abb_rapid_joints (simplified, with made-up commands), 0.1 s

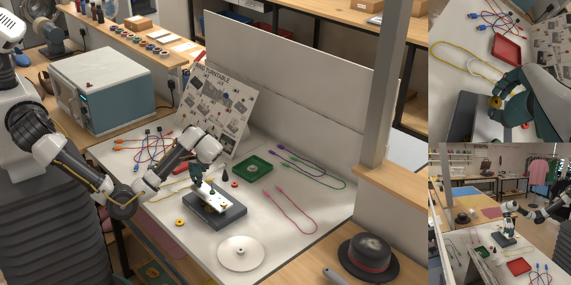R joints 30 25 94 65 -110 -60, 483 -271 951, 0 0 -100, 17 98 0, 21, tips 17 27 125, 24 64 125, 6 64 125, -9 40 57, -22 41 52. Torso joints 390. Camera -87 -1423 1955, 41 73 -55, 86 -51 -5
MoveAbsJ [30.5,25.3,94.0,65.0,-109.6,-60.0], v10, fine, tool0;
g_MoveTo 21.3;
Set_thumb [16.7,27.3,125.0];
Set_index [23.8,63.8,125.4];
Set_middle [5.7,63.5,125.1];
Set_ring [-9.2,40.5,56.7];
Set_little [-21.8,40.5,51.8];
Set_torso [390.0];

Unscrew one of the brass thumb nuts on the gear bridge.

MoveAbsJ [25.7,26.7,100.6,61.5,-102.2,-47.0], v300, fine, tool0;
g_MoveTo 30.1;
Set_thumb [15.7,23.3,124.0];
Set_index [23.8,69.8,125.4];
Set_middle [5.8,69.5,125.1];
Set_ring [-10.2,40.5,59.7];
Set_little [-20.8,39.5,54.8];
